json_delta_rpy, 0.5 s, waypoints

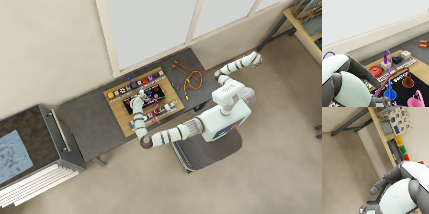R 270 -519 1059, -25 -4 -97, 17 -99 0, 11, tips 13 23 104, 13 55 105, 5 37 62. L 466 348 974, -9 -58 -81, -99 16 0, 10, tips 13 -23 104, 13 -55 106, 6 -36 60. Base. Camera -150 704 2694, 26 -22 -94, -47 -88 7

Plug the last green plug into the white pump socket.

{"right": {"position": {"x": 0.0, "y": -0.2, "z": -0.2}, "rotation": {"roll": 0.1, "pitch": 0.0, "yaw": 0.0}, "thumb": {"thumb_x": -0.3, "thumb_y": 0.2, "thumb_z": -0.2}, "index": {"index_x": -0.5, "index_y": 0.7, "index_z": -0.2}, "middle": {"middle_x": 0.0, "middle_y": 0.1, "middle_z": 0.0}}, "left": {"position": {"x": -55.7, "y": -167.6, "z": 0.8}, "rotation": {"roll": 18.1, "pitch": -2.7, "yaw": -29.6}, "thumb": {"thumb_x": 0.3, "thumb_y": -0.2, "thumb_z": 0.0}, "index": {"index_x": 0.0, "index_y": -0.9, "index_z": 0.0}, "middle": {"middle_x": -1.0, "middle_y": -1.0, "middle_z": 2.2}}, "base": {"forward": 0.0, "left": 0.1, "turn_left": 0.0}}
